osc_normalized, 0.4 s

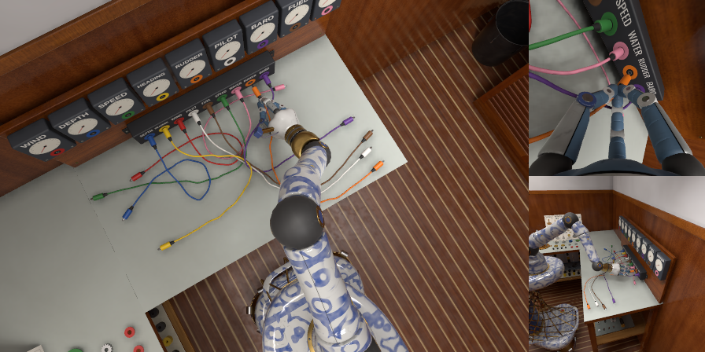R 702 -147 917, 89 11 -44, 33 -83 45, 0, tips 0 -5 148, 4 4 148, -7 5 148. Base. Camera 342 50 2018, 16 -9 -98, -50 -87 0

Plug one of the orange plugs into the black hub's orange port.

[0.006, 0.000, -0.001, 0.000, 0.002, -0.009, 1.00, 0.000, -0.036, 0.021, 0.046, 0.027, 0.034, -0.046, 0.022, 0.034, 0.000, 0.000, 0.000]
